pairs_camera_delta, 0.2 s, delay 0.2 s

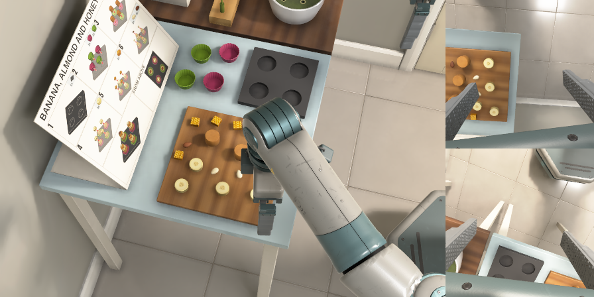R 391 -283 1315, 2 45 89, -4 89 -45, 128. L 77 85 1124, 2 45 89, -4 89 -45, 128. Base. Camera 1307, -2 -45 -89

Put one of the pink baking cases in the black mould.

R: position x=-3 y=+2 z=+0 rotation rx=+0.2 ry=+0.2 rz=-0.1 | L: position x=-3 y=+2 z=+2 rotation rx=+0.2 ry=+0.1 rz=-0.1 | base forward=+30 left=-8 turn_left=+10.8
